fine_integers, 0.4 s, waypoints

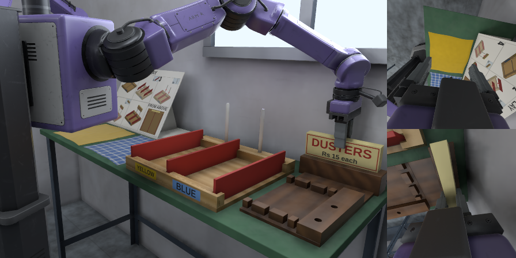R 410 -709 104, 8 -4 -100, 92 -38 9, 24. L 540 334 251, 0 0 -100, 92 -40 0, 94. Base. Camera -526 -658 349, 89 38 -25, 40 -92 2
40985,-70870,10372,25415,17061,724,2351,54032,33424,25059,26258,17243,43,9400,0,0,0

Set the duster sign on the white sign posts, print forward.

40752,-70576,13144,25496,17077,824,0,53978,33418,25053,26284,17210,-49,9400,0,1,10
